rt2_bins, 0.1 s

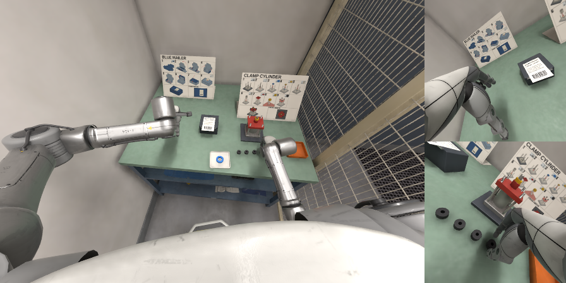R 523 -380 32, 0 0 -100, 99 -16 0, 17, tips 15 27 135, 16 74 135, 7 47 79, -11 44 71. L 643 82 209, 0 0 -100, -100 0 0, 104, tips 9 10 133, 25 -112 135, 6 -113 135, -11 -113 131. Base. Camera 127 -12 755, 57 -9 -82, -16 -99 0

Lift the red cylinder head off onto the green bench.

0 128 128 129 128 128 128 212 128 128 128 128 128 128 128 128 128 128 128 128 128 128 128 128 128 128 0 128 128 128 128 128 128 128 128 128 128 128 128 128 128 128
